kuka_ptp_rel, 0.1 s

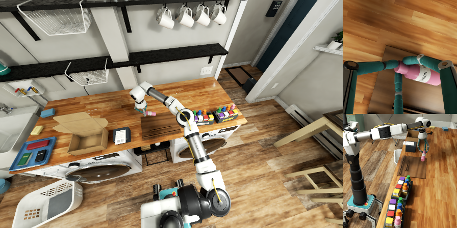R joints 106 -2 -104 42 -77 81 -37, 704 117 1132, 22 4 -97, -17 -98 -7, 15, tips 0 -9 196, 14 4 198, -16 6 198. Torso joints 419. Camera 60 -15 1935, 58 -11 -80, -18 -98 0

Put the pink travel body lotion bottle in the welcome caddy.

PTP_REL {A1 -0.04, A2 2.85, A3 1.76, A4 2.28, A5 1.21, A6 -1.72, A7 0.08}
GRIP(0.6)
